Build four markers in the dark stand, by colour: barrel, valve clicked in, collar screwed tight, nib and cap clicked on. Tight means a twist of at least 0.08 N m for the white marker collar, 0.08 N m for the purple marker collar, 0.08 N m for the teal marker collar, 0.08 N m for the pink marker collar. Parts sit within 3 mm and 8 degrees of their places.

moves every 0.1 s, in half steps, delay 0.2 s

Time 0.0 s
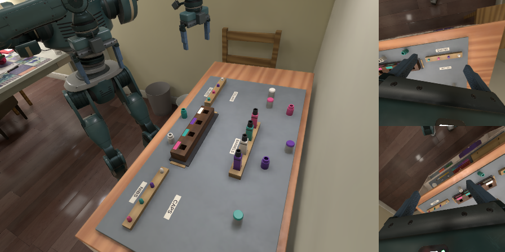C542 R425578410501600500573499568110e358534378 L499589479500600500573500568110e482509548

hold
R500504500 L500504500
R500516500e500516500 L500516500e500516500
R500534500e500534500 L500534500e500534500
R500546500e500546500 L500546500e500544500
R500554500e499548498 L500554500e503546496
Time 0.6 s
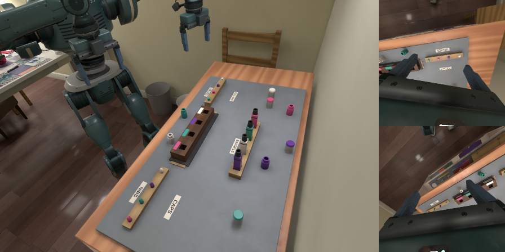C542 R425581410501600500573499568110e358535378 L499592479500600499573500568110e483510548

R500550500e499546498 L500550500e502544499
R500546500e500544500 L500544500e500544500
R500540500e500542500 L500540500e498542501
R500542500e500544500 L500542500e500544500
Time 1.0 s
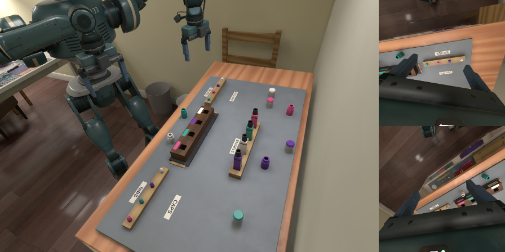C542 R425592410501600500573499568110e358548377 L499603479500600500573500568110e483522547

R500542500e500542500 L500542500e500542500
R500538500e500540500 L500538500e498540501
R500526500e501532502 L500526500e497536504
hold
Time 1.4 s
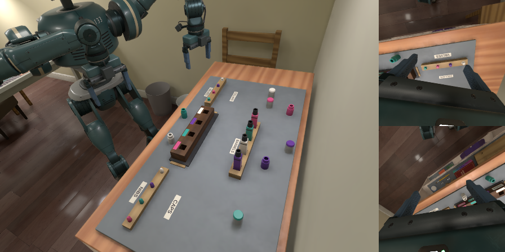C542 R425601410501600500573500568110e358557377 L499612479500600499573500568110e483531547

hold
hold
hold
hold
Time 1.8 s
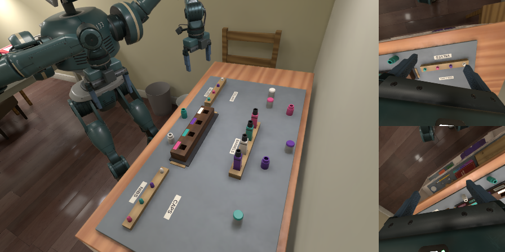C542 R425602410501600500573499568110e358558378 L499613479501600499573500568110e482533548

B501499501
B507496509
B517489522
B530482537
B540476549
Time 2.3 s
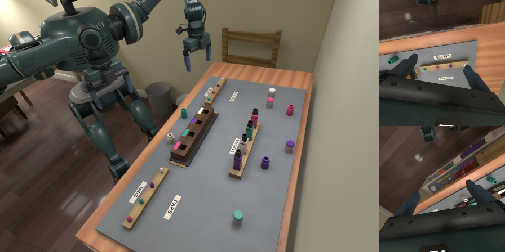C542 R427602409501600500572500570110e362559374 L500613479501600499572500569110e482533547

B547473557
B552470563
B553470565
B550471561
